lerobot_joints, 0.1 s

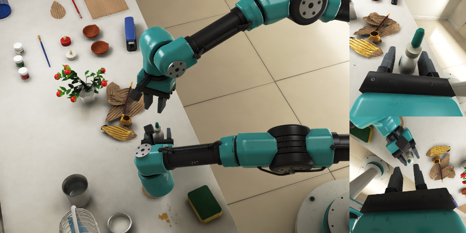R joints -19 64 47 -10 66 -43, 820 -15 226, 10 21 -97, 91 -42 1, 28. L joints -3 86 26 57 78 73, 820 -27 61, -5 -97 -26, -100 5 0, 54. Camera 793 889 1331, -2 -61 -79, -100 6 -3
{"right_j1.pos": -19.2, "right_j2.pos": 63.7, "right_j3.pos": 47.4, "right_j4.pos": -10.4, "right_j5.pos": 66.3, "right_j6.pos": -43.3, "right_grip.pos": 29, "left_j1.pos": -2.8, "left_j2.pos": 85.9, "left_j3.pos": 25.5, "left_j4.pos": 56.9, "left_j5.pos": 78.2, "left_j6.pos": 73.1, "left_grip.pos": 57}

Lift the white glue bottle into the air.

{"right_j1.pos": -19.2, "right_j2.pos": 63.7, "right_j3.pos": 47.4, "right_j4.pos": -10.4, "right_j5.pos": 66.3, "right_j6.pos": -43.3, "right_grip.pos": 29, "left_j1.pos": -2.8, "left_j2.pos": 85.9, "left_j3.pos": 25.5, "left_j4.pos": 56.9, "left_j5.pos": 78.2, "left_j6.pos": 73.1, "left_grip.pos": 54}
